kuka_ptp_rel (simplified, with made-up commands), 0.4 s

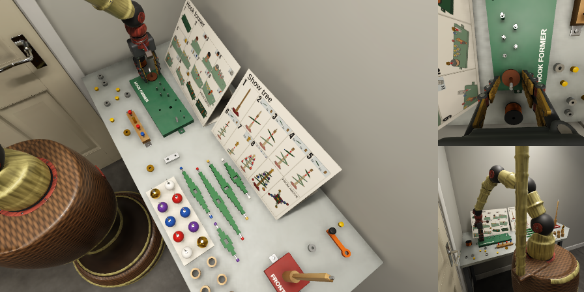R joints -20 30 29 82 0 38 -60, 611 217 47, -1 0 -100, -99 17 1, 55. Torso joints 244. Base. Camera 289 -555 877, 32 33 -89, 73 -68 1

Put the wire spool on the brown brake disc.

PTP_REL {A1 -2.70, A2 0.67, A3 -1.97, A4 -2.36, A5 -0.05, A6 3.73, A7 3.24}
GRIP(74.0)
